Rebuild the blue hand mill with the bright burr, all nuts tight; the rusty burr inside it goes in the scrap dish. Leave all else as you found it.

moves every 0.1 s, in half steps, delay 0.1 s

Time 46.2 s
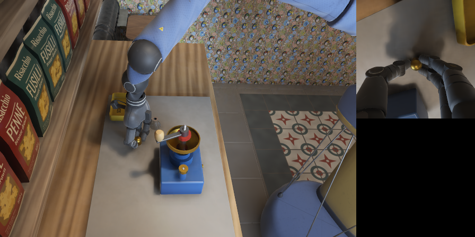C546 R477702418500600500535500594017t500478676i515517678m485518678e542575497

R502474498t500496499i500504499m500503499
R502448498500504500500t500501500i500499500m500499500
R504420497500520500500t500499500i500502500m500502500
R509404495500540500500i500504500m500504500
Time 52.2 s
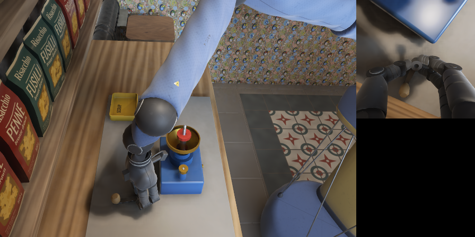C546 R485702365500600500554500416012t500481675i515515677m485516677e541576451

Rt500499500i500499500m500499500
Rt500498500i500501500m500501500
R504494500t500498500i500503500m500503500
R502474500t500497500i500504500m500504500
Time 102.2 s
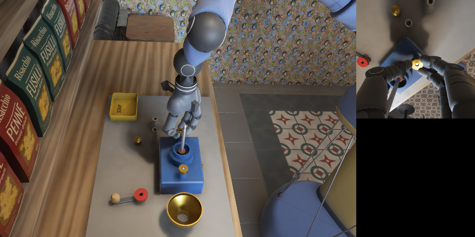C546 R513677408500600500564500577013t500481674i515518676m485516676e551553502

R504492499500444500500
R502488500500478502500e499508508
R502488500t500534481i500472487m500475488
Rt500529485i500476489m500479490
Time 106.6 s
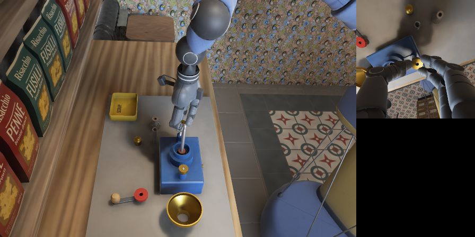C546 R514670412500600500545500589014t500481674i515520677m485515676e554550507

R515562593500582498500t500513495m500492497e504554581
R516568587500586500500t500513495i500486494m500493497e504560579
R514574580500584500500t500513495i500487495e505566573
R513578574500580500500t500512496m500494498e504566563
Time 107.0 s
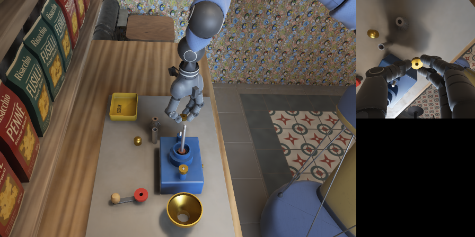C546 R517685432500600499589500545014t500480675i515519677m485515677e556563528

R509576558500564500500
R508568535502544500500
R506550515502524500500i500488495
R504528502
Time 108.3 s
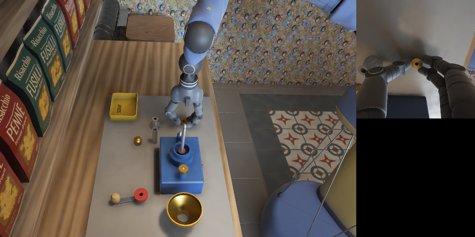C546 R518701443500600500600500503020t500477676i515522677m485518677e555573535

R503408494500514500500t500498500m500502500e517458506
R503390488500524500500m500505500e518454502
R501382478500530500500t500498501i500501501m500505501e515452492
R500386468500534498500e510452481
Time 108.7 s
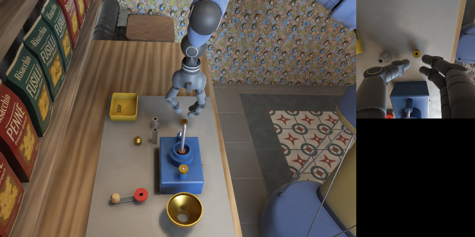C546 R518684442500600499600500491024t500476676i515523677m485521677e559566537

R500390454500536498500t500498501i500501501m500503501e504448464
R501396444502536500500e509424447
R500402434502538500500e506424434
R500408421500540500500e501438428
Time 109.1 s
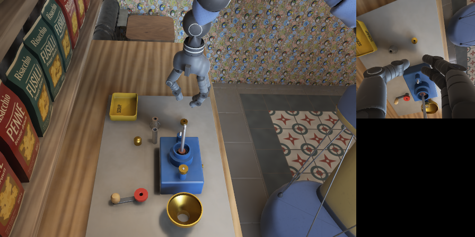C546 R518662432499600500594501466028t500474677i515525678m485525678e561553530

R499424413500540498500e500436415
R498434405500540500500e499442407
R499446395500540500500e490464404
R500460389500538500500e484480403
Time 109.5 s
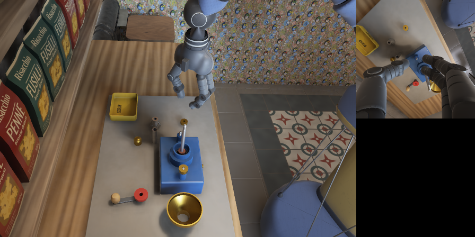C546 R517646413500600500580500440028t500474677i515525678m485525678e562538512

R498476387500538500500e491472392
R498492385500538500500e491480392
R498512387498534502500e480506399
R497532395498532502500e471530410
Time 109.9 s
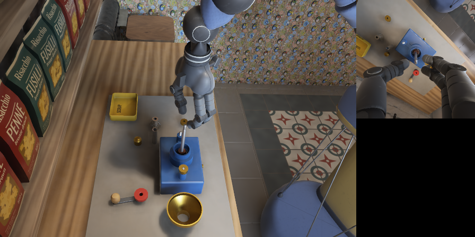C546 R516643390500600501560500420028t500474677i515525678m485525678e560533490

R498562419498530502500e464550429
R499584443498526500500e462562451
R501594472e463564475
R503594490498504502500
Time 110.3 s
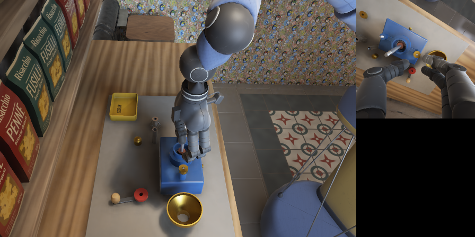C546 R515659374501600501543500410028t500474677i515525678m485525678e553543472

R504588500e463570504
R504578500
R502558500
R502536498
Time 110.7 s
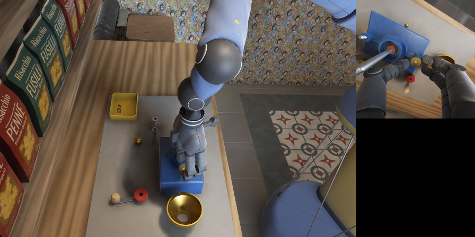C546 R515676374500600500543500410028t500474677i515525678m485525678e547554472

R504514499
hold
hold
hold
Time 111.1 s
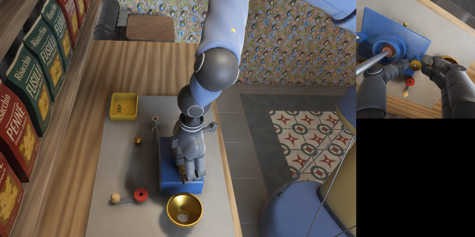C546 R515678374500600500543500410028t500474677i515525678m485525678e546556472

R500498500t500505500i500495500m500496500
R498498502m500495500
Rt500506500i500494500m500495500
Rt500500499i500494500m500495500
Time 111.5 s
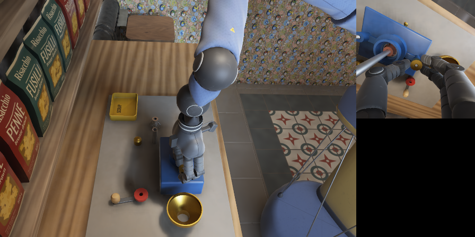C546 R515678374500600500543500410020t500478677i515521678m485521678e546556472

Rt500499500i500499500m500495500
R502496498500494500500t500517493i500488495m500489496
R502496498500460500500t500533484i500476489m500478490
R500496498500422500500t500536481i500473487m500475488e510478485
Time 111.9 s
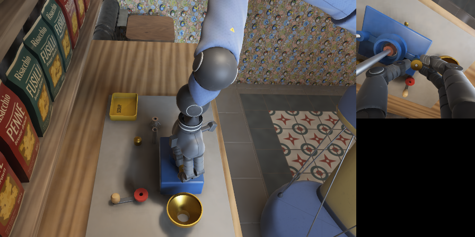C546 R515678374500600500547500412016t500479676i515518678m485518678e546556472

R500496496500402500500t500534482i500475488
R503494494502398502500t500538478i500471486m500470485
R503494494500396502500t500539476i500470485m500469484e517468476
R503494494500394500500t500534481i500474488m500473487
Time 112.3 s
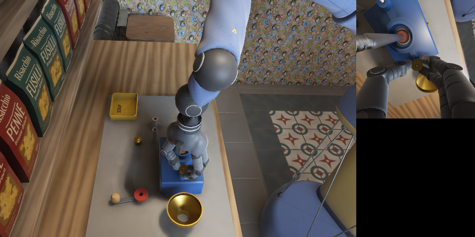C546 R514678374500600500593500462014t500481676i515517677m485518678e549551470

R503494494500394500500t500515494i500489496m500488496
R505494495500392502500t500501500i500499500m500499500e517468474
R505496495500392502500t500501500i500499500m500499500
R505496495500396502500t500501500i500500499m500500499
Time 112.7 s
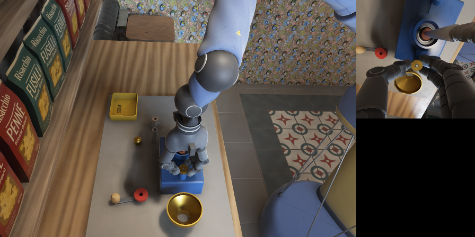C546 R514678373500600500593500538017t500479676i515518678m485519678e553543465

R504496497500428502500t500500499i500501499m500501499
R502498498500472500500t500496499i500503499m500505500e496506500
R500498500500528500500m500506500e466556530
R500498502500576500500e454578543
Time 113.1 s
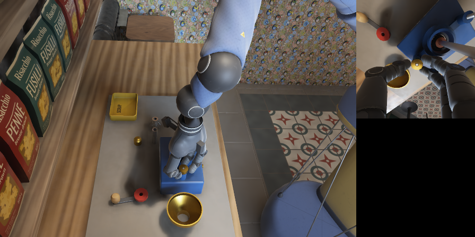C546 R515678373500600500571500570023t500477676i515522678m485521678e556539462

R500498504500600500500t500499500m500501500
R502496500500604500500t500501500m500501500
R506496499500602500500t500500501i500501500e482538512
R504498500500602500500t500499501
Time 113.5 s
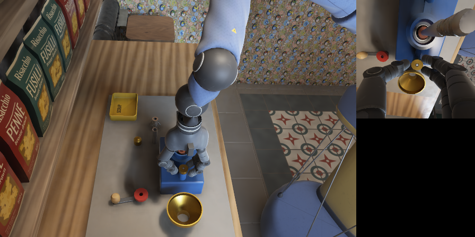C546 R514678373500600500600500508026t500475676i515523677m485524678e549551470

R504498502500600500500i500502501
R502498502500594498500t500499500e492520503
R502498502500592498500t500505500i500496500m500496500
R504496499500594500500t500505500i500495500e492520503
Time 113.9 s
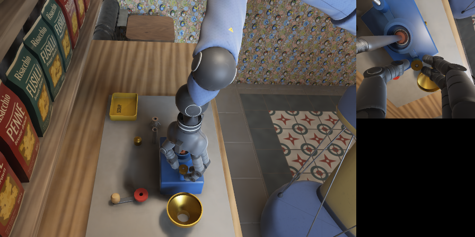C546 R514678374500600500581500442028t500474677i515525678m485525678e546557473

R506498501500590500500i500495500m500496500
R504498500500556500500t500501500i500501500m500501500
R502498498500512500500t500516493i500490496m500490496
R502496496502458500500t500529485i500479491m500479491
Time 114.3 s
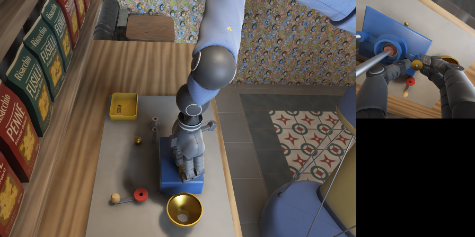C546 R515678374500600500544500410018t500480676i515520677m485520677e545561474

R502496496502418500500t500525488i500480492m500482493e510476485
R501494494500400502500
R503494494500396502500t500529485i500479491m500479491e512472485
R503494494500396500500t500530484i500478491m500478491
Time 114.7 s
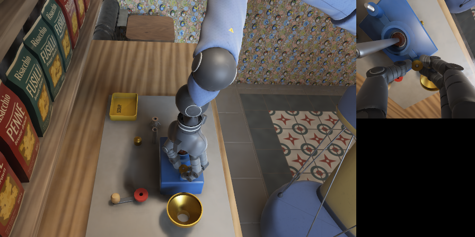C546 R514678374500600500589500454014t500481675i515518677m485518676e547555472

R503494494500396500500i500479491e515468480
R503494494500394500500m500479491
R505494495500392502500
R505494495500392502500t500529485i500480491e517468478
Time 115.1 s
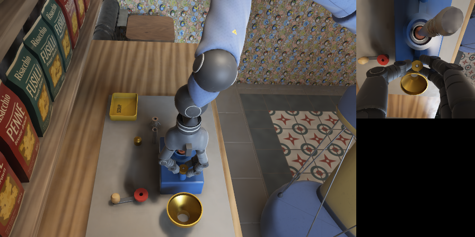C546 R514678374500600500596500528014t500481675i515517676m485518676e550548468

R507494495500394502500t500525488i500483493m500482493
R506494497500426500500t500511496i500493498m500492498
R504494497500470500500t500499500i500501500m500501500e496510501
R504494499500528500500t500498500i500502500m500502500e478540517
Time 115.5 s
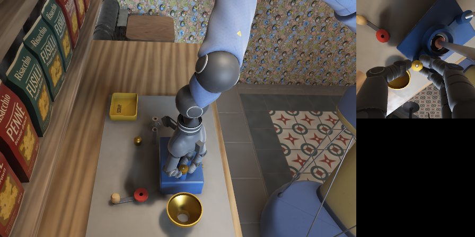C546 R514678373500600500570500571016t500480676i515518677m485519677e553543465

R502496500498574500500t500498500i500502500m500503500
R502496500498598500500t500499499
R502498500500604500500i500500499e482540512
R502498500502604500500m500500499
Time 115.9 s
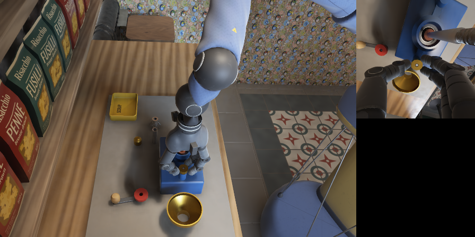C546 R514678374500600500598500518022t500477675i515521677m485522677e548553471

R504498500500602500500m500499499
R504498500500598500500m500499500e491520509
R504498502500594500500
R504496499500592500500t500496502i500503502m500499502e492520503
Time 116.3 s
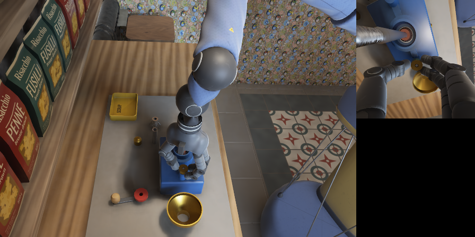C546 R515678374500600500586500449021t500477675i515521676m485521677e546557473

R504498500500596500500m500498502
R504498500500590498500
R504498500500556500500t500517494i500487496m500489496e492520503
R502498498500512500500t500505500i500495500m500499500
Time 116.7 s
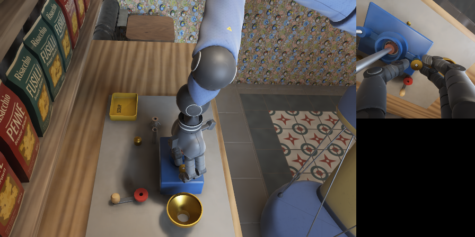C546 R515678374500600500544500410020t500477676i515521678m485519678e544562474

R502496498500458500500t500501500i500499500m500497500
R502496498500418500500t500514494i500490496m500487495e507482489
R502496498500400500500t500526488i500481492m500478491
R502496498500398502500t500527486i500480491m500478490e512472483
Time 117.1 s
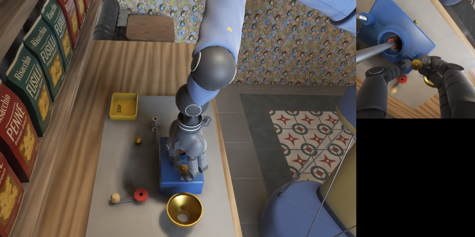C546 R514678374500600500580500440015t500480675i515518677m485516677e546558473

R502496498500398502500t500528486i500479491m500477490
R502494498500398502500t500525488i500481492m500479491
R502496496502398500500m500480492e513472479
R502496498502398500500t500524489i500481493
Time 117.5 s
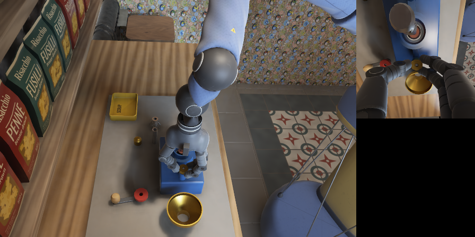C546 R514678373500600500600500509014t500480675i515518677m485515677e548552470

R502494496500396502500e517466478
R502496498500396502500t500522491i500483494m500483493
R502496498500424502500t500510496i500492497m500492497
R502496498500464500500t500499500i500500499m500500499e498504498
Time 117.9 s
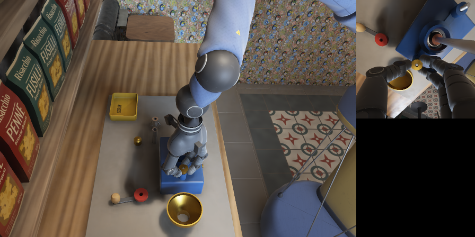C546 R515678373500600500572500569015t500480675i515519677m485516677e552545466

Rt500498500i500501500m500501500
Rt500497500i500502500m500502500
Ri500502500m500502500
Ri500502500
R502496500500502502500t500501500m500501500
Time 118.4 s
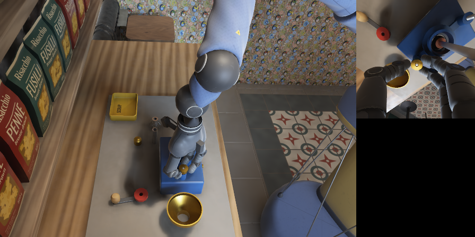C546 R515678373500600500569500572021t500477675i515522677m485519678e551546467

R502496500500532502500
R500498500500572500500
R500498500500598500500
R502500500500604500500
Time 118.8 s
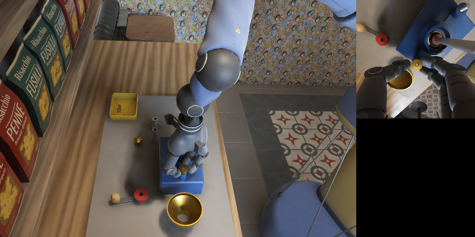C546 R514678373500600500584500554021t500477675i515523677m485520678e550548468

R502498500500602500500m500499499e482536512
R504498500500602500500
R504496500500602500500
R504498502500602500500e487534510
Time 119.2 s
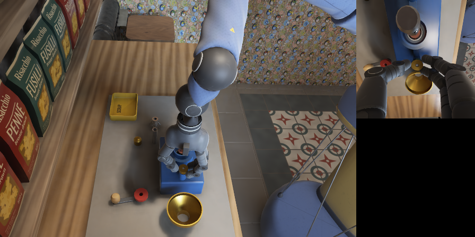C546 R514678373500600500598500482021t500478675i515523677m485521677e547556472

R504498502500602498500t500498501i500497501m500499501
R506496499500602500500m500502501
R504498500500586500500i500500501e489530505
R504498500500548500500t500513496i500491497m500490497
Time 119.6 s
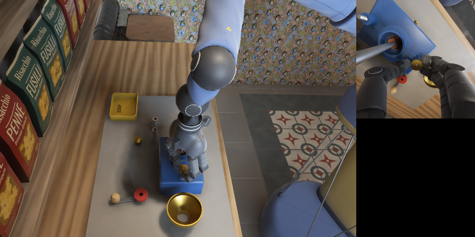C546 R515678374500600500561500421022t500476676i515521678m485521678e544562474

R502496498500500500500t500529487i500479491m500477491
R500496496500448500500t500540477i500469484m500468484e505486493
R500494496500414500500t500535481i500474488m500472487
R500494496500400500500t500531484i500478490m500475489
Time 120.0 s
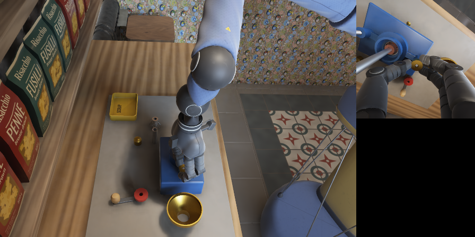C546 R515678374500600500563500422014t500481675i515517676m485518677e544561474

R501494494500396502500t500529486i500480492m500476490e510474485
R501494494500396502500t500528487i500481493m500477491
R503494494500396502500t500526488i500482493m500478491
R503494494500396500500t500525488i500483493m500479491e515468480
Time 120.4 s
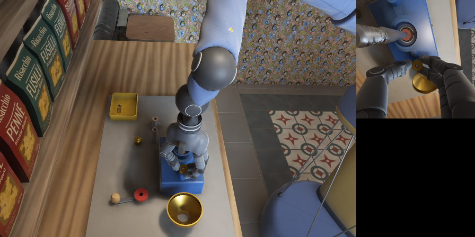C546 R514678374500600500597500475014t500481675i515517677m485518677e546557472

R503496494500396500500t500522490i500486494m500482493
R505494495500394502500t500520491i500487495m500483493
R505496495500398502500t500516493i500489496m500486495
R505496495500432502500t500506498i500496499m500495499
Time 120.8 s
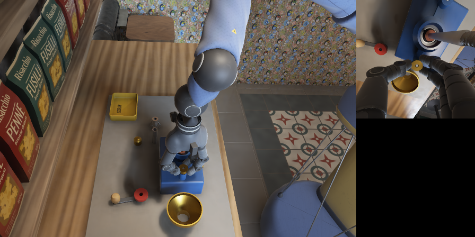C546 R514678373500600500588500548014t500481675i515517677m485518677e549550469

R504496497500476500500t500499500i500501500m500501500e498504500
R504496499500532500500t500498500i500501500m500502500
R502496498500578500500t500497500i500502500m500503500
R502496500500600500500i500502500
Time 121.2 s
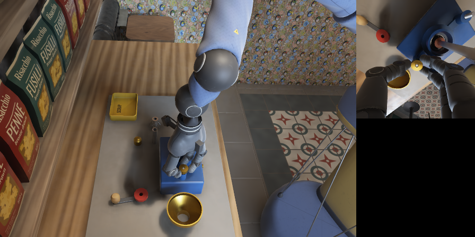C546 R514678373500600500576500565019t500478676i515520678m485520678e550549468

R502498500500604500500i500501499
R502498500500604500500m500501499e484536512
R504498500500604500500i500500499
R504496502500602500500
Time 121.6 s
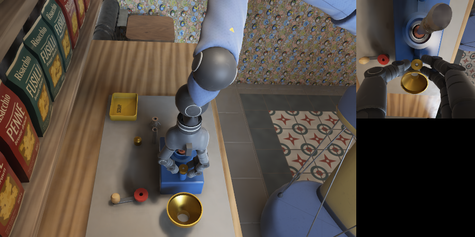C546 R514678373500600500600500497023t500477676i515522677m485522678e546557472

R504498502500602500500t500499501i500503501m500501501e487532508
R504498500500602500500t500503501m500497501
R504498499500602500500
R504500500500580500500t500507498i500495499m500495499e492526503
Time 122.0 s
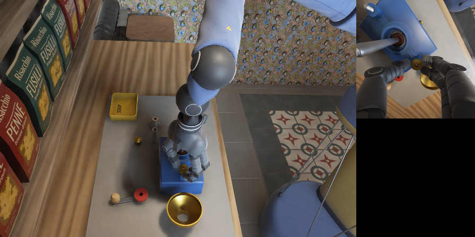C546 R514678374500600500572500431024t500476677i515524678m485523678e544562474

R502498500500540500500t500522490i500482494m500484494
R504496499500488500500t500535480i500472488m500474487
R504494497500440500500i500475489
R504494497500408500500t500531484i500476491m500478491e508478487
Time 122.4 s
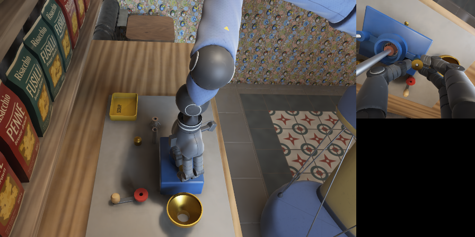C546 R514678374500600500552500414014t500481675i515519676m485516676e543564475

R504492497502396500500m500479491
R504492497502394502500i500476490
R504494497500394502500t500529485i500477490m500480491e510474487
R504494497500396500500t500527487i500479492m500482493
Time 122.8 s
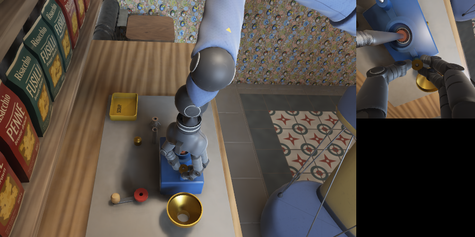C546 R514678374500600500595500470014t500481675i515519677m485516676e546558473

R504494499500396500500t500526487i500480492m500483493
R504494497500394502500t500525488m500484494e514470484
R504494499500394502500i500481493m500485494
R504494499500402502500t500518492i500486495m500488495
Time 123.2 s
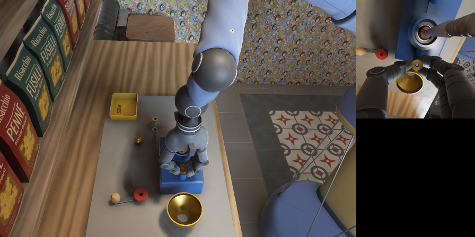C546 R514678373500600500594500533014t500481675i515519677m485516677e548554470

R502494498500438500500t500506498i500495499m500496499
R502494500500482500500t500499500i500501500m500501500
R500496500500538500500t500498500i500502500m500502500e494510501
R500496502500582502500t500497499i500503499m500503499
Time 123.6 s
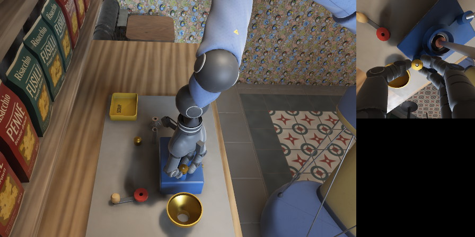C546 R515678373500600500573500569018t500479676i515521677m485518677e549550469

R502496502500602500500
R502498502500604500500e484538516
R502498500500602500500i500499500
R504498500500602500500
